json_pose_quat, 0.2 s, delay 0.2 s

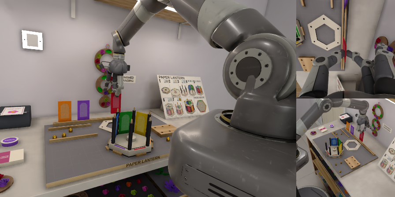R 718 -233 168, 4 -1 -100, 93 -36 4, 0, tips 0 -12 175, 30 100 175, 0 9 177, -30 102 174. Base. Camera 38 386 351, 58 -78 -21, -78 -61 10
{"arm": {"position": [0.718, -0.233, 0.168], "rotation": [0.016, 0.825, 0.565, 0.013], "gripper": 0.000, "thumb": [0.000, -0.012, 0.175], "index": [0.030, 0.100, 0.175], "middle": [0.000, 0.009, 0.177], "ring": [-0.030, 0.102, 0.174]}, "base": [0.000, 0.000, 0.000]}

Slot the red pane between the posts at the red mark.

{"arm": {"position": [0.659, -0.203, 0.222], "rotation": [0.020, 0.825, 0.565, 0.016], "thumb": [0.000, -0.004, 0.171], "index": [0.030, 0.108, 0.170], "middle": [0.000, -0.004, 0.171], "ring": [-0.030, 0.108, 0.170]}}
